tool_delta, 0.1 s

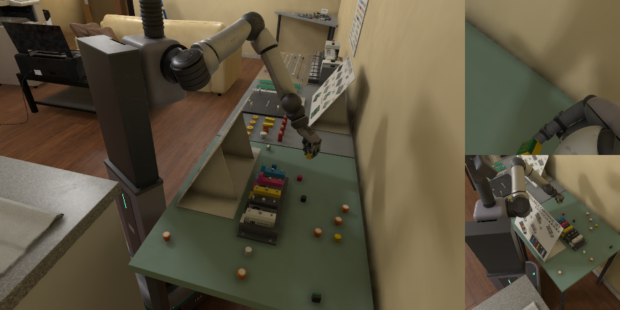R 297 576 874, 0 100 0, 76 0 -65, 5, tips 12 29 104, 13 54 105, 5 38 53, -8 36 47. Base. Camera 1465, 1 56 83, 100 -2 0

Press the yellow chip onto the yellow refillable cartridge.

R455541488500501456495t501514495i502485495m500500500r500500500 B500500500
